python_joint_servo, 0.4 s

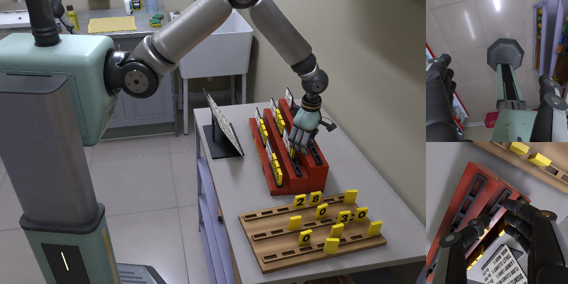R joints -2 136 -75 101 -11 35 -44, 161 -726 180, 1 -1 -100, -75 66 -1, 20, tips 0 -19 145, 23 18 147, 0 18 147, -23 18 147. L joints 156 33 -115 121 -75 53 -97, 381 150 433, 0 0 -100, 0 -100 0, 126, tips 0 76 145, 23 -74 147, 0 -74 147, -23 -74 147. Torso joints 794. Base. Camera -849 -524 890, 82 8 -57, 9 -100 0
right.servo_j([-0.028, 2.368, -1.304, 1.762, -0.185, 0.603, -0.767])
right.gripper.move(0.020)
right.move_thumb(0.000, -0.019, 0.145)
right.move_index(0.023, 0.018, 0.147)
right.move_middle(0.000, 0.018, 0.147)
right.move_ring(-0.023, 0.018, 0.147)
left.servo_j([2.726, 0.581, -2.015, 2.118, -1.302, 0.927, -1.695])
left.gripper.move(0.126)
left.move_thumb(0.000, 0.076, 0.145)
left.move_index(0.023, -0.074, 0.147)
left.move_middle(0.000, -0.074, 0.147)
left.move_ring(-0.023, -0.074, 0.147)
torso.move(0.794)
base.move(0.000, 0.000, 0.000)

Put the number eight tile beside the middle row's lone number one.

right.servo_j([-0.087, 2.304, -1.496, 1.687, 0.044, 0.607, -1.344])
right.move_middle(0.000, 0.019, 0.147)
